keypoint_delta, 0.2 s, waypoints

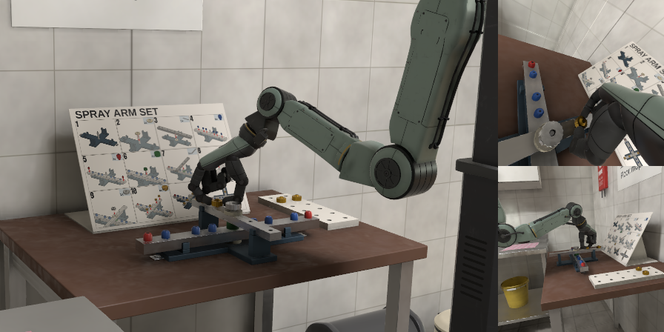R -56 412 1636, 0 100 0, -97 0 25, 11, tips 23 35 128, 23 77 131, 8 54 76, -14 52 68. Base. Camera 487, 1 19 98, 100 -3 0

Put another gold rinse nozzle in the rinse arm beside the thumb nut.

R499499500504500503494500495t499496500i500502499m500500500r500500500 B500500500
